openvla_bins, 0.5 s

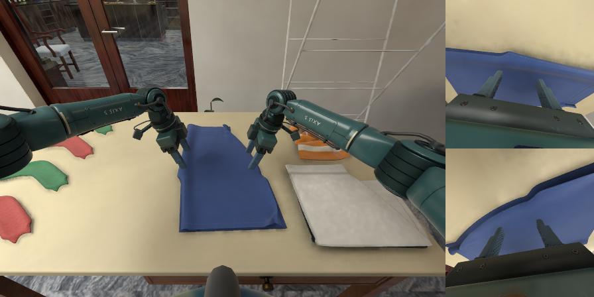R 93 29 649, -30 74 61, 2 64 -77, 68. L -124 25 639, 30 72 62, 0 -65 76, 71. Base. Head 0 40. Camera 650, 0 -76 -64

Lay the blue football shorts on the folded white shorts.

128 130 130 127 129 129 158 129 131 132 128 128 128 164 128 128 128 128 128
